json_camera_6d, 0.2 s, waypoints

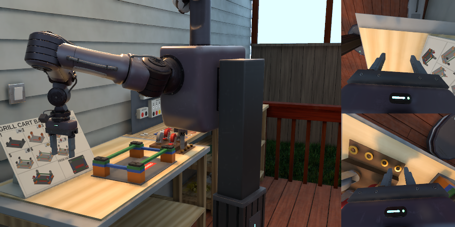R 61 173 1926, 0 98 17, 7 17 -98, 32. L -388 142 1292, 1 98 18, -89 -7 44, 70. Base. Camera 564, 0 -98 -18
{"right": {"position": [0.061, 0.173, 1.926], "rotation": [0.998, -0.017, 0.068, 0.070, 0.174, -0.982], "gripper": 0.032}, "left": {"position": [-0.388, 0.142, 1.292], "rotation": [-0.446, 0.169, -0.879, -0.895, -0.074, 0.440], "gripper": 0.070}, "base": [0.000, 0.000, 0.000]}

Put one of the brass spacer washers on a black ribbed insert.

{"right": {"position": [0.061, 0.174, 1.926], "rotation": [0.998, -0.017, 0.068, 0.070, 0.173, -0.982], "gripper": 0.032}, "left": {"position": [-0.391, 0.145, 1.286], "rotation": [-0.446, 0.163, -0.880, -0.895, -0.072, 0.440], "gripper": 0.070}, "base": [0.000, 0.000, 0.000]}
